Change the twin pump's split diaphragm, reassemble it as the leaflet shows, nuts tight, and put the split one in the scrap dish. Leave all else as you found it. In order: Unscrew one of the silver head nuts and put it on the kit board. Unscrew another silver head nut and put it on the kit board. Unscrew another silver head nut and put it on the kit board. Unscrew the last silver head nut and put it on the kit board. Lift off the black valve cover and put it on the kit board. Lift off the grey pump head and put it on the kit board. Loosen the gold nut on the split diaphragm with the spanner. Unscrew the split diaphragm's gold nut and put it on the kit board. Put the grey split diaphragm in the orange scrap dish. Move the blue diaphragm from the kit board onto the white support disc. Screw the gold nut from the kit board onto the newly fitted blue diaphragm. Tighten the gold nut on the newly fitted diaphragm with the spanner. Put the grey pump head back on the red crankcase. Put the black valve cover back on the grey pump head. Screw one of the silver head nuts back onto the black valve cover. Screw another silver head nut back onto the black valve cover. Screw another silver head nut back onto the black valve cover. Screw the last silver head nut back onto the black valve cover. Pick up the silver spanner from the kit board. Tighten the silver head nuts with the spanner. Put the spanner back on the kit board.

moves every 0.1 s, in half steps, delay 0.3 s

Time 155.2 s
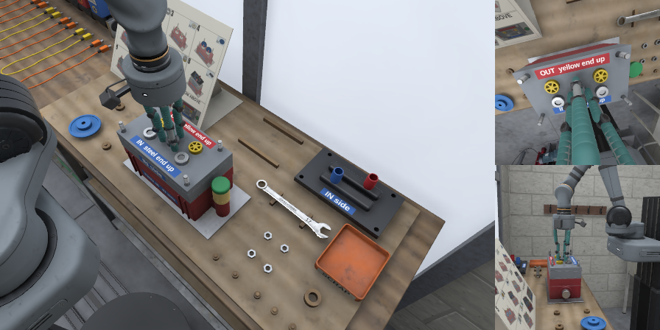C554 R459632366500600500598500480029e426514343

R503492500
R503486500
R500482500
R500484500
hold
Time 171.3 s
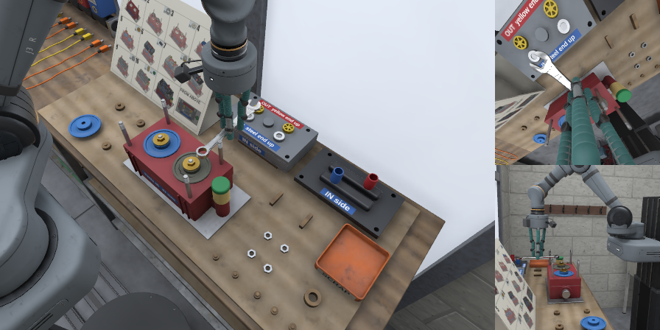C554 R491633376500600500579500439027e447527353

R478484489500510503500
R485516492499506502500
R494542498
R500556500500502500500
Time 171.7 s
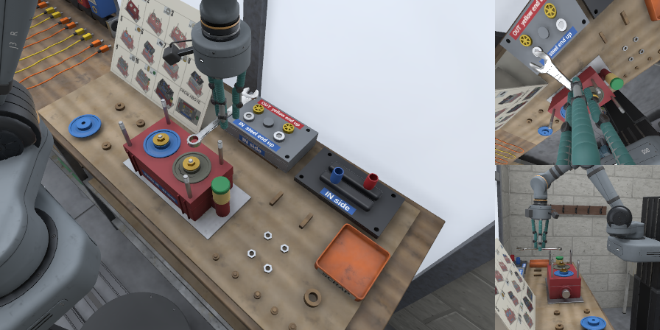C554 R487623374501600501576500435027e441522349

R502558501
R500544500
R498528499
R498514499
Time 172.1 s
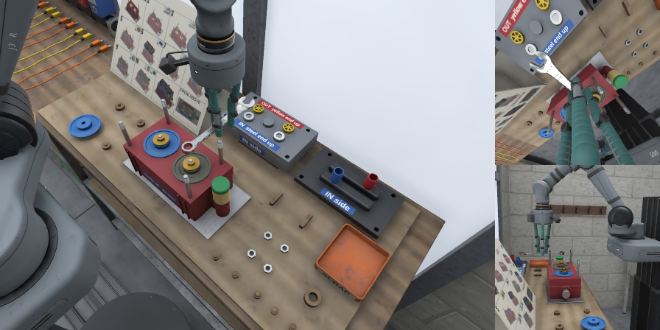C554 R485630373500600500574500432027e442524350

hold
hold
hold
hold
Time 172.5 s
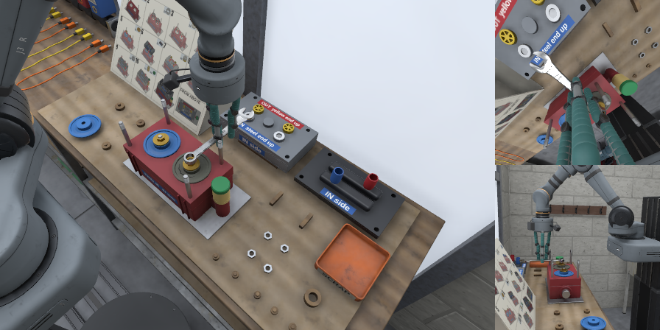C554 R485638373500600500573500432027e445526352

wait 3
R500500500
R499502502
R499504502
R500504500
R500502500
R500502500
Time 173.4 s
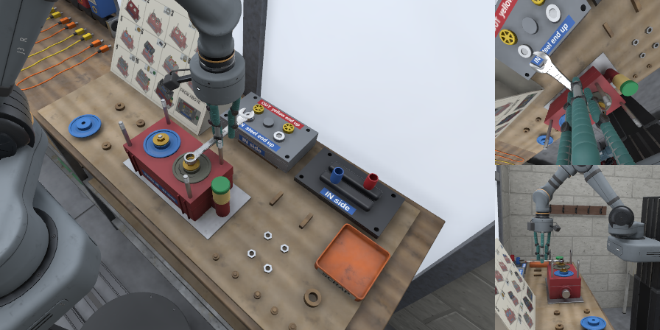C554 R485638373500600500573500432027e445526352

hold
R497500500
R498500499
R500500497
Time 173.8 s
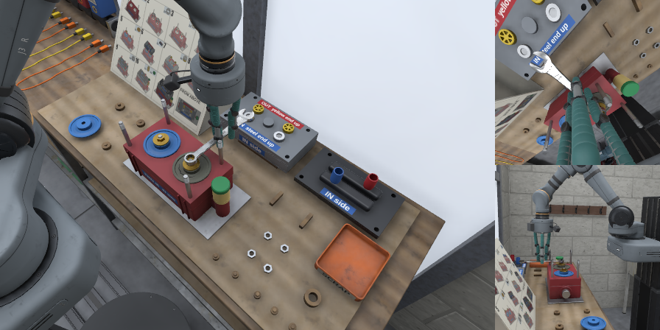C554 R485639373500600500574500432027e445527352

hold
R501500498
R503500500
R502500501
